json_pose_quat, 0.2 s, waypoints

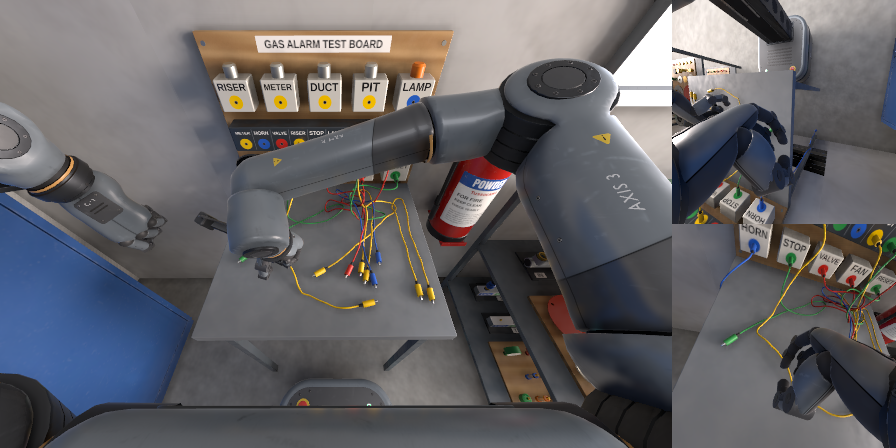R 369 137 848, -22 30 -93, 89 -34 -31, 6, tips 17 30 108, 25 63 109, 6 44 76, -13 40 67. L 408 372 954, 62 30 -72, 44 63 64, 6, tips 17 -30 107, 25 -63 109, 6 -44 75, -13 -40 67. Base. Head 0 50. Camera 127 0 1281, 65 0 -76, 0 -100 0
{"right": {"position": [0.369, 0.137, 0.848], "rotation": [0.188, -0.818, -0.544, 0.007], "gripper": 0.006, "thumb": [0.017, 0.030, 0.108], "index": [0.025, 0.063, 0.109], "middle": [0.006, 0.044, 0.076], "ring": [-0.013, 0.040, 0.067]}, "left": {"position": [0.408, 0.372, 0.954], "rotation": [0.254, 0.334, 0.866, 0.273], "gripper": 0.006, "thumb": [0.017, -0.030, 0.107], "index": [0.025, -0.063, 0.109], "middle": [0.006, -0.044, 0.075], "ring": [-0.013, -0.040, 0.067]}, "base": [0.000, 0.000, 0.000], "head": [-0.001, 0.869]}

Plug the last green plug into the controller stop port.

{"right": {"position": [0.401, 0.162, 0.841], "rotation": [0.202, -0.715, -0.670, -0.006], "thumb": [0.018, 0.030, 0.108]}, "left": {"gripper": 0.007, "thumb": [0.017, -0.031, 0.107], "middle": [0.006, -0.044, 0.076]}}
